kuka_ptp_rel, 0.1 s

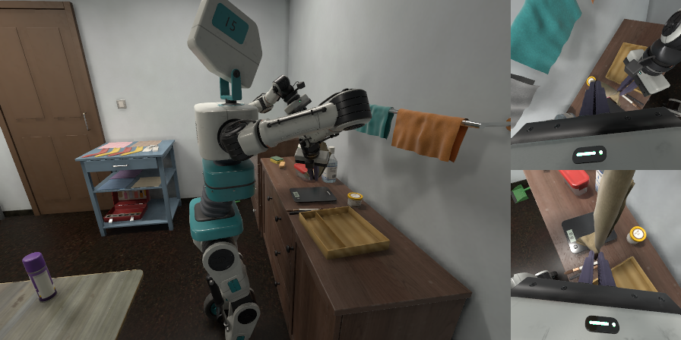R joints 114 36 -122 129 -116 40 -122, 423 -28 179, 37 44 -82, 75 -66 -2, 10. L joints 98 32 -66 122 -103 87 29, 448 9 378, 54 -37 -76, -79 -53 -30, 2. Torso joints 396. Base. Camera -86 -929 588, 24 91 -35, 97 -26 -2

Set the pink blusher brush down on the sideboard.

R: PTP_REL {A1 0.00, A2 0.03, A3 0.05, A4 0.04, A5 -0.08, A6 0.01, A7 0.06}
R: GRIP(0.0)
L: PTP_REL {A1 0.07, A2 0.09, A3 0.10, A4 0.14, A5 0.13, A6 0.08, A7 0.07}
L: GRIP(0.8)
